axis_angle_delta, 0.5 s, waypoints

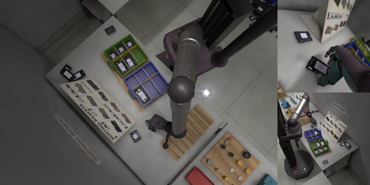R 386 313 795, -1 0 -100, 63 -77 0, 41, tips 15 9 117, 15 85 118, 7 44 74, -10 40 66, -21 39 59. Base. Camera 473 262 1972, -7 -15 -99, -89 45 0

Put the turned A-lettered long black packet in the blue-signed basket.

position: 0.6 0.6 -3.5; rotation: 0.65 -0.50 -0.57 0.2; gripper: 4.0; thumb: 0.0 0.1 -0.2; index: 0.0 -0.2 -0.3; middle: 0.0 0.0 0.0; little: 0.0 0.0 0.0
base: 0.0 0.0 0.0
